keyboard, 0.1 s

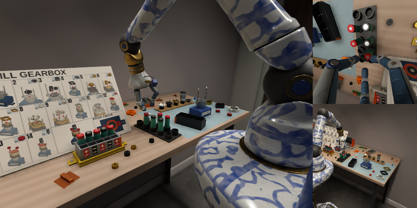R -40 218 666, 21 96 18, -95 24 -18, 31, tips 0 -24 146, 20 12 146, -21 12 147. Base. Camera 332, 1 30 95, 100 -2 0

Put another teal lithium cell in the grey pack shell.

> f3 s1
